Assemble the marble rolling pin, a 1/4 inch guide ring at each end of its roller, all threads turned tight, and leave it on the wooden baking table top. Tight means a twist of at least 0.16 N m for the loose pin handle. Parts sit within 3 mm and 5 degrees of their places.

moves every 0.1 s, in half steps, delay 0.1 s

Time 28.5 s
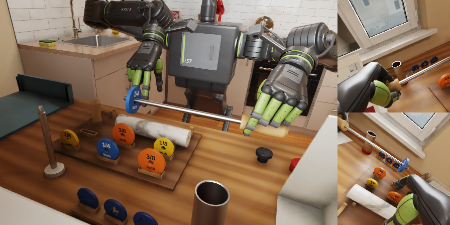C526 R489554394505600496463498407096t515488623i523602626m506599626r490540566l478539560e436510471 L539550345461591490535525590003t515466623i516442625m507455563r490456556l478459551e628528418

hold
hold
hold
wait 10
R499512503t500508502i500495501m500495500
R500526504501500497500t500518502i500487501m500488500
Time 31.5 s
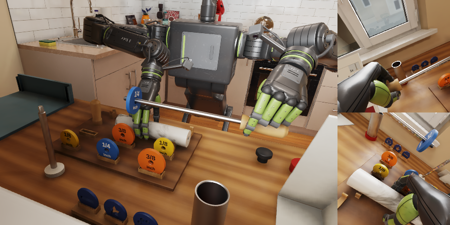C526 R489580394506600497463500407064t515507624i523587625m506587625r490540566l478539560e435523468 L539550345461591490535525590003t515466623i516442625m507455563r490456556l478459551e628528418

Rt500505500i500495500m500495500
hold
Rt500505500i500495500m500495500
Rt500504500i500495500m500495500
Rt500504500i500495500m500495500
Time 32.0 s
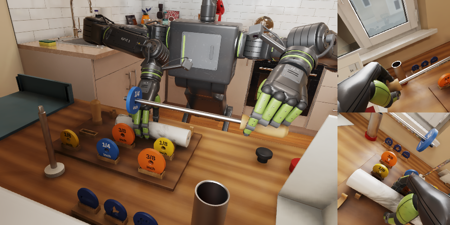C526 R489580393507600497463500407055t515512624i523582625m506582625r490540566l478539560e435524468 L539550345461591490535525590003t515466623i516442625m507455563r490456556l478459551e628527418

Rt500504500i500495500m500495500
R500498504t500504500i501500500m500501500
Rt500504500i500501500m500501500
Rt500504500
Rt500504500
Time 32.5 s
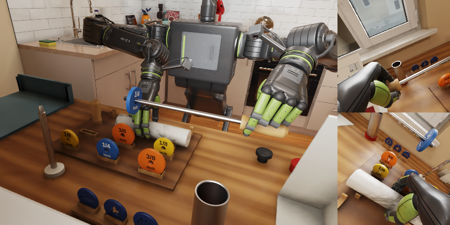C526 R489580394507600497463500407046t515518624i524579625m506579625r490540566l478539560e435523468 L539550345461591490535525590003t515466623i516442625m507455563r490456556l478459551e628527418

Ri500497500m500497500
Rt501515497i499491499m500491498r500501498l501500498
Rt502526493i499486498m500486496r500500497
Rt503530491i499485497m499485495r500500497l501500497
Rt503531491i499483497m499484496r500500497
Rr500500497l500500498
Rr500500497l500500498
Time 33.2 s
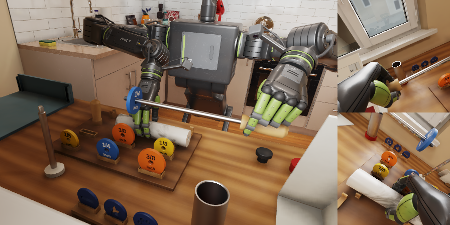C526 R489580394507600497463500407041t515521624i524577625m506577625r490540562l479540557e435524468 L539550345461591490535525590003t515466623i516442625m507455563r490456556l478459551e628527418

Rt502531490r500500497l500500498
hold
R499496503r500501497l500501498
R497488503498500494500 L498498501498502501500
R497478503496498491500 L497500499497504499500
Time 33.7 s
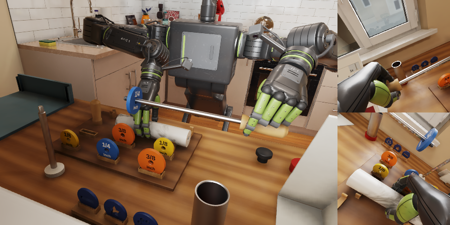C526 R489580394507600497463500407041t515521624i524577625m506577625r490540558l479540554e435524468 L539550345461591490535525590003t515466623i516442625m507455563r490456556l478459551e628527418

R497462503495498491500m500484495r499501499l500501498e490486512 L496502500499506498500
R497444503495498493500e490474514 L494498502499506498500
R493428505496500495500
R488422507t504531490r500502499 L500496504
R480416510
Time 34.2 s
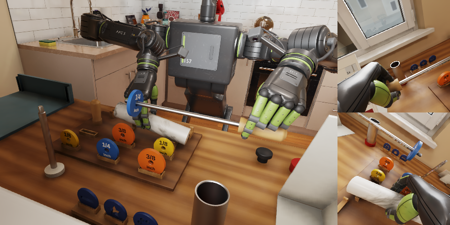C526 R488571394513599495464500407041t514521624i524576625m507577626r490542556l478541551e432520472 L539551345462592491539525588003t515466623i516442625m507455563r490456556l478459551e627528417

R475416512
R464416512
R452424514e482472532
R435442514e473484540
R420460515e466498545
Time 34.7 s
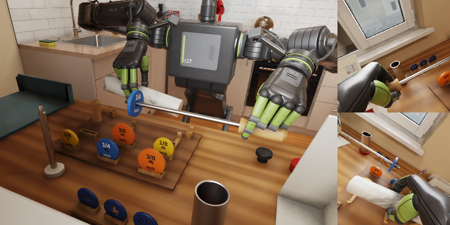C526 R480551396514599495464500407041t514521624i524576625m507577626r490543556l478541551e428512478 L539551345462592490539525588003t515466623i516442625m507455563r490456556l478459551e627528417

R409476515e464510546
R409486513e468512544
R413492503e475514535 L501496504500500500500
R424492491498500501500t505531490e486514518 L501494504
R444490472e500508496
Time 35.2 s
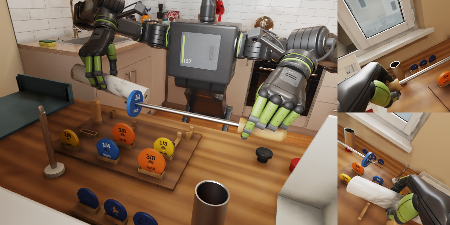C526 R457547399514599495464501407041t514521624i524576625m507577626r490543556l478541551e420514490 L538551345462592490539525588003t515466623i516442625m507455563r490456556l478459551e627528417

R462490457e513500478
R479490446e524500461
R487492443e528504455
R493492453e526500462
R494490468e520498475
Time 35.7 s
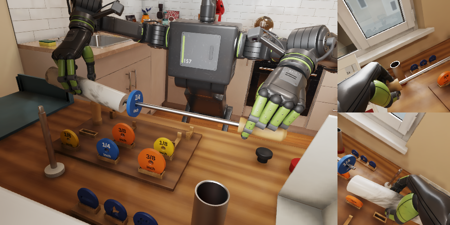C526 R447547386514599495464501407041t516520624i524577626m507577626r490543556l478541551e423516484 L538551345462592490539525588003t515466623i516442625m507455563r490456556l478459551e627528417

R497490486e512498487
hold
hold
hold
hold
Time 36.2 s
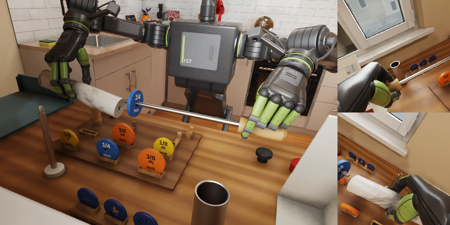C526 R446547382513599495464500407041t516520624i524577626m507577626r490543556l478541551e425515480 L539551345462592490539525588003t515466623i516442625m507455563r490456556l478459551e627528417

hold
R501490504
L501496504
hold
R501490504
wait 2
R501492504495500493500
R501492504493500488500
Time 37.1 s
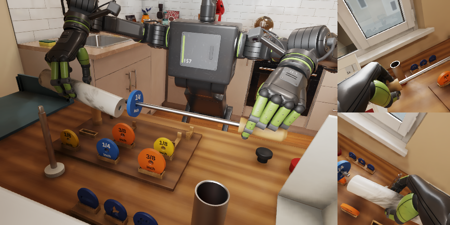C526 R446547382514599495464500407041t516520624i524577626m507577626r490543556l478541551e426515480 L539551345462592490539525588003t515466623i516442625m507455563r490456556l478459551e627528417

R501492504493500481500
R501492504491500478500
R501494504493500481500
R501494504493500488500
R501492504495500493500
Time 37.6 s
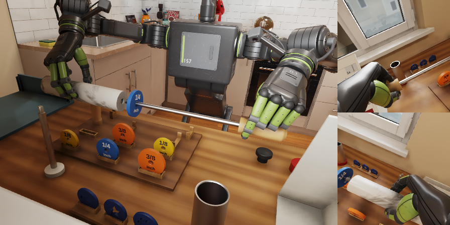C526 R447547381529595489464500407041t516520624i524577626m507577626r490543556l478541551e422519483 L539551345462592490539525588003t515466623i516442625m507455563r490456556l478459551e627528417

hold
hold
hold
R503492503500502500500
R505494502
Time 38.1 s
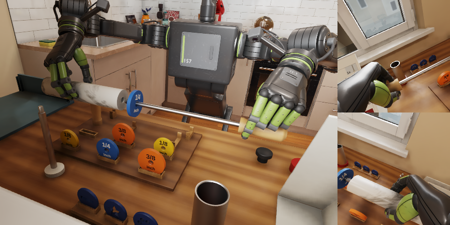C526 R447547381531594488464499407041t516520624i524577626m507577626r490543556l478541551e422520484 L539551345462592490539525588003t515466623i516442625m507455563r490456556l478459551e627528417

R507494502
R504492500
R508492499
R511490500
R513490499
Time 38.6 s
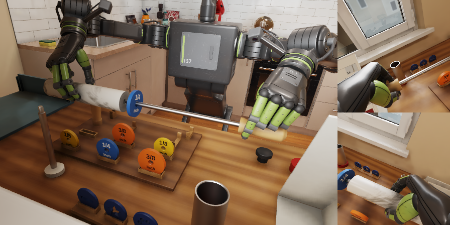C526 R449548380530594488463500407041t516520624i524577626m507577626r490543556l478541551e422520483 L539551345462592490539525588003t515466623i516442625m507455563r490456556l478459551e627528417

R511490500
hold
hold
hold
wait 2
R515490499 L488496509
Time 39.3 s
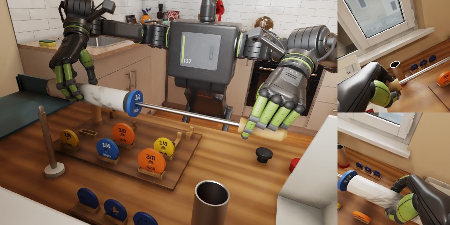C526 R451548380530594488463500407041t516520624i524577626m507577626r490543556l478541551e423520482 L539551345462592490539525588003t515466623i516442625m507455563r490456556l478459551e627528417

R531490490 L473496514
R547490484 L458496520503500501500
R557492481e530486467 L451496523503498501500
R563492480 L446496527
R559490480 L446496527501498502500
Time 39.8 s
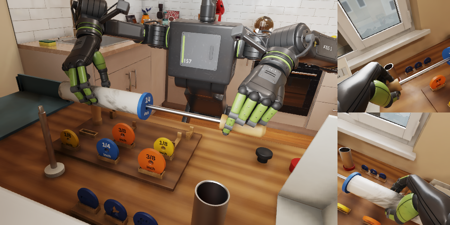C526 R462548375530594488463500407041t515520624i524577626m507577626r490543556l478541551e427518477 L529552348462592491539524589003t515467623i516442625m507455563r490456556l478459551e623527415

R546490485499502498500 L446494527503498501500e463488486
R534490489 L443494526503498501500
R526492494 L445494525
R524490495 L447496524503498501500
R522492496 L460496519
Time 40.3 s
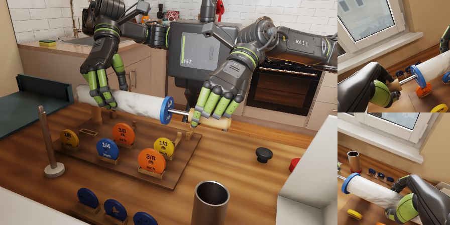C526 R473547371531594487462500407041t515520624i524576626m507577626r490543556l478541551e434517470 L514552355462592492537523590004t515467624i516442625m507455563r490456556l478459551e613525412

R523492498 L474496516
R519496512 L492500524501500504500
R516500530 L507504536
R515504550500500500500e476496522 L518508549501498502500
R520508563e473494525 L523512560501498502500
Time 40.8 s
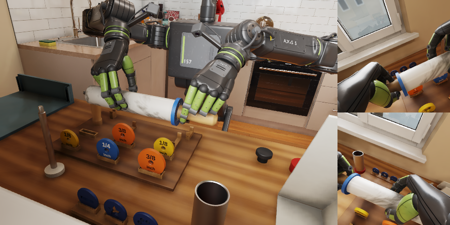C526 R478549374530594487463500407041t515520624i524576626m507577626r490543556l478542551e435517470 L511553361462592493537522590004t515467624i516442625m507455563r490456556l478459551e611526411

R523510566500500500500e474496527 L525516565503498501500
R524514568 L525520565
R524518564 L524524564503500503500
R522526558500498500500 L522528558e528510513
R517536545 L517540545503498501500
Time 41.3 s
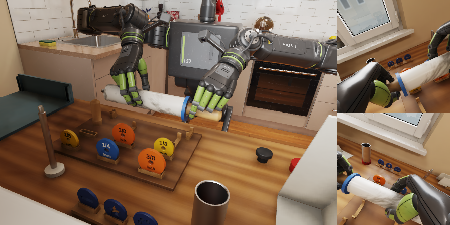C526 R484554390530595487463499407041t515520624i524576626m507577626r490543556l478541551e428517477 L517559378461592494535521591004t514467624i516442625m507455563r490456556l478459551e621528414

R510546531 L511550530
R504552516 L504556516
R500552506e499524496 L502556506t503486495i501509497
R499538503e497516499 L501544502
R500522504e499514498 L501528502
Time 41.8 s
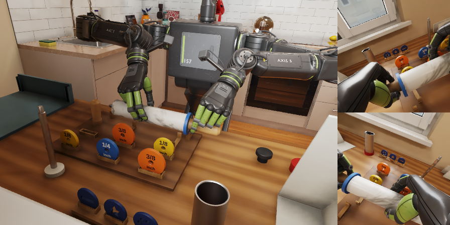C526 R486569395529595488463499407041t515520624i524576626m507577626r490543556l478541551e425523479 L519574383462592494535520592004t515467624i516442625m507455563r490456556l478459551e624534416

R500508504e501508497 L500510504
Re500502500 L500502504
hold
hold
L501494502
hold
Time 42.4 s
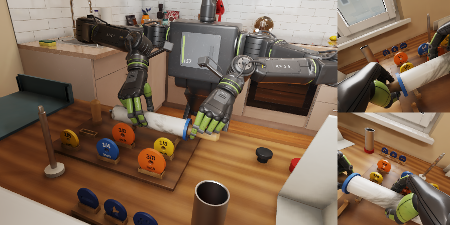C526 R486572395529595488464499407041t515520624i524576626m507577626r490543556l478541551e425525479 L519577383461592494535520591004t515467623i516442625m507455563r490456556l478459551e624536416

L501494502
hold
L501494502
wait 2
R499504503500502500500 L498508501
R499516503 L497520499
R499520503 L497524499
R499516503499502498500 L498520501
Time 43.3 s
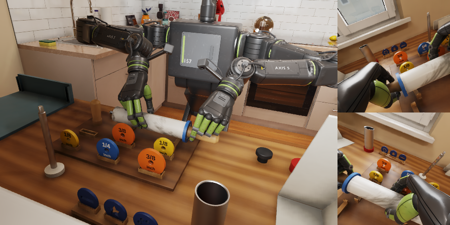C526 R486574395529595488463499407041t515520624i524576626m507577626r490543556l478541551e425526478 L519579382461592494535520591004t515467623i516442625m507455563r490456556l478459551e624537415

R499512503 L499516503t504485495
R501514504t504524494i498488498m499488497 L500512504500500500500t503489497i501506498
R501506504500500500500t501508498i499496499m500496499 L500506504t501496499i500502499
Rt500499500i500501500m500501500 Lt500501500i500499500
R501500502500500500500t500497500i501503500m500503500 Lt500503500i500497500
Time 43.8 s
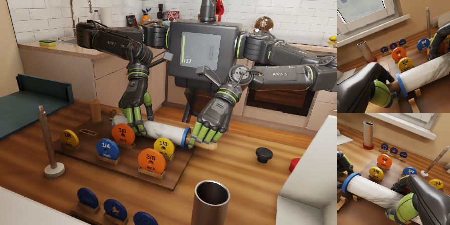C526 R486579395529595487462499407042t515520624i523577626m506577626r490543556l478541551e425529478 L519583382462592494535520591005t515468624i516442625m507455563r490456556l478459551e623540415

Rt500496500i501505500m500505500 Lt500505500i499495500
R499500503t501484500i500514500m500514500r500498503l500499504 L501502502t500517500i499481500m500502503r500502505l500500503
Rt500487500i500509500m500509500r500499503l500499503 Lt500514500i499484500m500501504l500501503
Rt500492500r500498507l501498506 L501502502t501508500m500501507r500502509l501502506
Rt500499500i500499500m500499500r500499504l500500503 Lm500500506r499501507
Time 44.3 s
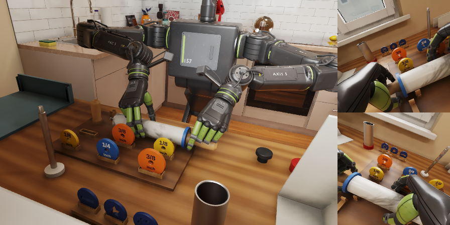C526 R486579395529595487462499407068t515506625i524589626m506589626r490542558l478541553e425529478 L519583382462592494535520591027t514483624i515426625m507456566r490458559l478459553e623540415

Rl500500503 Lm500500506r499500508l500500503
Rr500500503 Lr500500507l500500502
Rl501500502 Lr500501507
Rr500500504 Lm499500502r500501506
Rr500500504 Ll501500501
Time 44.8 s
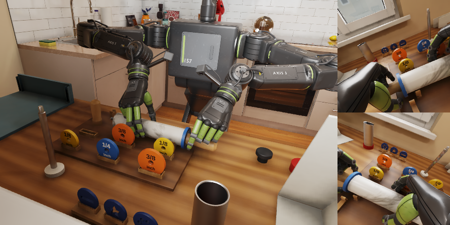C526 R486579395529595487462499407069t515505625i524588626m506588626r490541564l478540558e425529478 L519582382462592494535521591029t515484624i515423625m507456573r490460567l478461559e623539415

Rr500500504l500499501 Lm500500501
Rr500500504
R500500500 Lr500500502
R501486502 L505508502505500496500
R501466502t500493500i500507500m500507500e498478505 L511506500505500492500r501500501
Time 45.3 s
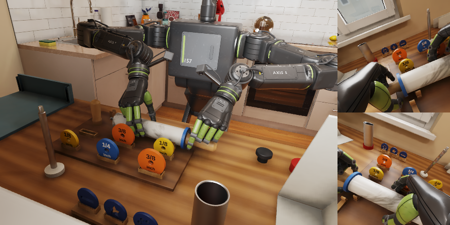C526 R486578395529595487462499407069t515505625i524588626m506588626r490540567l478539560e425529478 L519582382462592493535521591029t515484624i515423625m506456575r490460569l479461560e623539415

R499444503498498501500t500490500i500511500m500511500r500500499e498466507 L518500497508498486500
R496434501497494503500r500500498 L524494495508498482500r500500499
R492444495497484508500m500504499r500500498 L525488497509498479500
R483458489494474513500r500500498 L523484498509500479500
R477468485493468515500e498494505 L522484496509500479500r500500498e490470495
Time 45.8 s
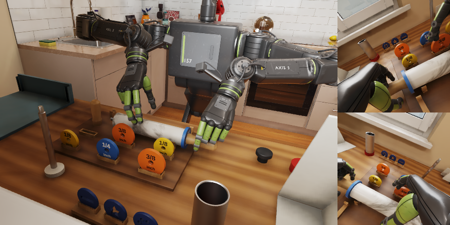C526 R485566394527596488467497405089t515495625i524599626m506599626r490540567l478539560e425522479 L524582381475597499536510593029t515484624i515423625m506456575r490461568l479461560e622535415

R475472484492468518500e497490508 L520486497507498480500e488472496
R475474484492468518500e497490508 L515488499505498485500
R475472484491468516500e498494505 L511492500503500490500r500499499
R475472484491468516500e499496503 L506494500
R475472484492466518500 L503498501501500497500
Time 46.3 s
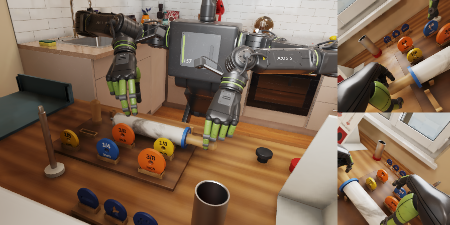C526 R478559390515598488498488401089t515495625i524599626m506599625r490540566l478539560e423519482 L529579380490599505536499593029t515484624i515423625m506456575r490460567l479461560e620529414

R477474483492466518500 L501498502
R477474483492468518500
R477476483492468518500
R479480484492466518500
R485488482492466518500
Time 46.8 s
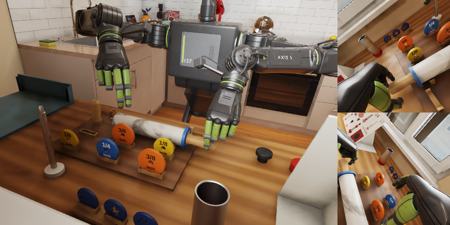C526 R471552385503599484530484406089t515495625i524599626m506599625r490540566l478539560e424519481 L529579380491599505536498593029t515484624i515423625m506456575r490460566l479461560e620529414

R488494481492468518500
R494500479491468516500
R496502478491468516500
R495504476492468518500
R495504476492468518500
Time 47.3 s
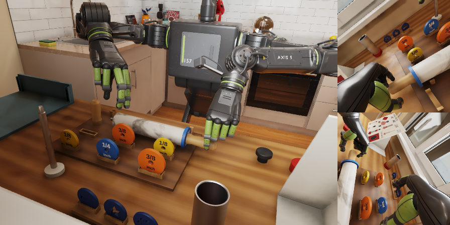C526 R468551379494597477559486421089t515495625i524599626m506599625r490540566l478539560e427522477 L529579380491599505536498593029t515484624i515423625m506456575r490460566l479461560e620529414

R496504478492466518500
R496502478492466518500
R496504478492468518500e527502475
R496504478492468518500
R495502481491470516500
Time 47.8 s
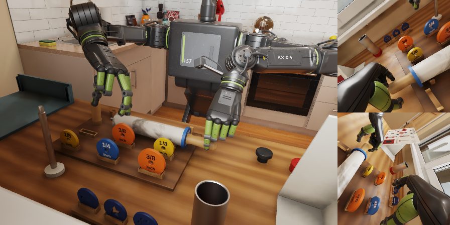C526 R467553371486594468582493444089t515495625i524599626m506599625r490540566l478539560e433525470 L529579380491599505536498593029t515484624i515423625m506456575r490460566l479461560e620529414

R496504484492474514500
R496502489495480510500
R497500493497488508500
R499498498500494504500
hold
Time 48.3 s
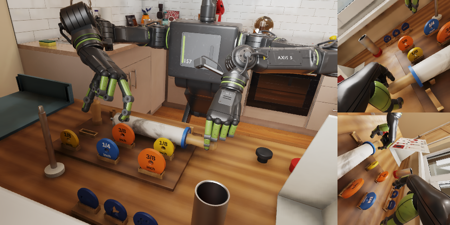C526 R465554367484590460593500463089t515495625i524599626m506599625r490540566l478539560e439525465 L529579380491599505536498593029t515484624i515423625m506456575r490460566l479461560e620529414

R499496503
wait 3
L499498503
L499500503
hold
hold
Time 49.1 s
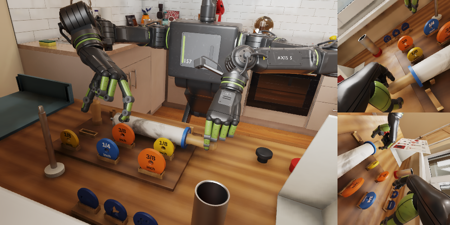C526 R465554366483590461593501464089t515495625i524599626m506599625r490540566l478539560e439525464 L529579380491599505536498593029t515484624i515423625m506456575r490460566l479461560e620529414

hold
Rt500499500i499500500m500499500
Rt500498500i497502500m499488500
Rt500496499i494504499m498461485
Rt500495498i493505498m500449461
Rt500495499m501464455
Ri497502499m502486469
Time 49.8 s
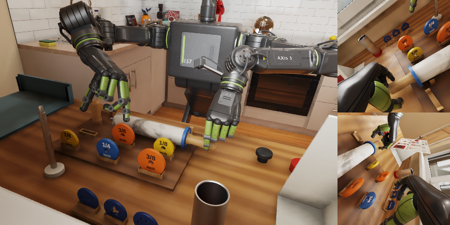C526 R465554366483590461593501464072t515490623i517604624m505550597r490540566l478539560e439525464 L529579380491599505536498593029t515484624i515423625m506456575r490460566l479461560e620529414

hold
Rm500499495
hold
Rm500500499
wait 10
R499512503t500508502i500489502
